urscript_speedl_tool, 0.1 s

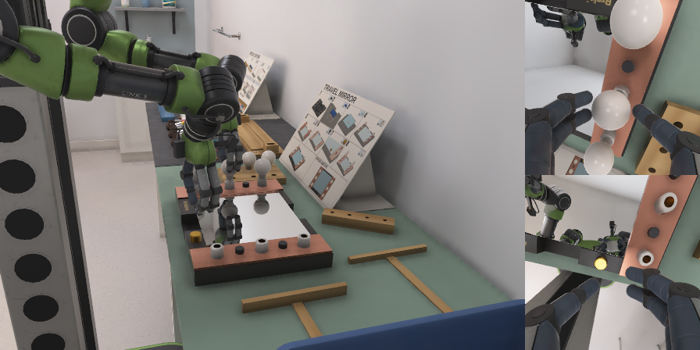R -115 373 784, 1 100 0, 58 0 -81, 31, tips 0 -24 145, 12 23 146, -12 23 146. L -77 401 1073, 11 96 -25, -38 28 88, 46, tips 0 32 145, 12 -31 147, -12 -31 147. Base. Camera 505, 1 37 93, 100 -3 0

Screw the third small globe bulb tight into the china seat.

speedl(in_tool([0.000, 0.000, 0.000, 0.00, 0.00, 0.00]), a=5) # right
rq_move(193) # right
set_thumb([0.000, 0.000, 0.000]) # right
set_index([0.000, 0.000, 0.000]) # right
set_middle([0.000, 0.000, 0.000]) # right
speedl(in_tool([0.005, 0.000, 0.001, 0.00, -0.52, -1.97]), a=5) # left
rq_move(161) # left
set_thumb([0.000, 0.000, 0.000]) # left
set_index([0.000, 0.000, 0.000]) # left
set_middle([0.000, 0.000, 0.000]) # left
set_base([0.000, 0.000, 0.00])
